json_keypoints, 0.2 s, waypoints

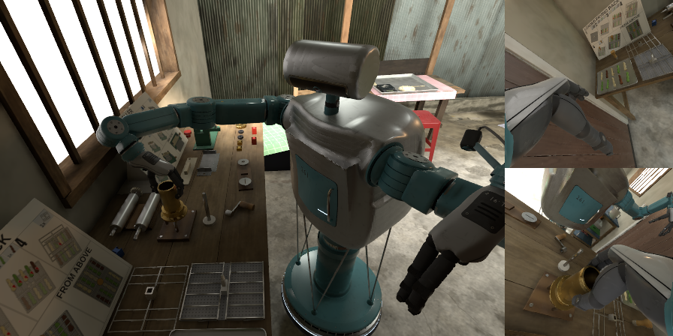R 582 -159 151, 0 2 -100, -72 69 1, 56, tips 15 11 124, 21 82 125, 4 82 125. L 328 441 306, 0 0 -100, -100 0 0, 96, tips 15 12 123, 21 -106 124, 4 -106 125. Base. Camera 631 523 642, -36 -74 -56, -88 47 -6
{"right": {"points": [582.1, -161.4, 270.5, 609.2, -185.8, 150.0, 554.5, -133.0, 151.0], "thumb": [15.2, 10.9, 124.4], "index": [21.3, 81.9, 125.4], "middle": [4.3, 82.1, 125.4]}, "left": {"points": [328.0, 440.5, 425.7, 269.9, 440.6, 305.7, 385.9, 440.6, 305.6], "thumb": [15.1, 12.0, 123.1], "index": [21.2, -105.6, 124.2], "middle": [4.1, -106.2, 125.3]}, "base": [0.0, 0.0, 0.000]}

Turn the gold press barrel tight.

{"right": {"points": [580.9, -159.2, 270.5, 610.1, -185.0, 150.7, 551.8, -135.2, 150.3], "thumb": [14.9, 10.4, 124.3], "index": [21.3, 82.1, 125.4], "middle": [3.3, 82.8, 125.4]}, "left": {"points": [327.6, 440.4, 425.9, 269.6, 440.4, 305.9, 385.6, 440.4, 305.9]}, "base": [0.6, 0.6, 0.000]}
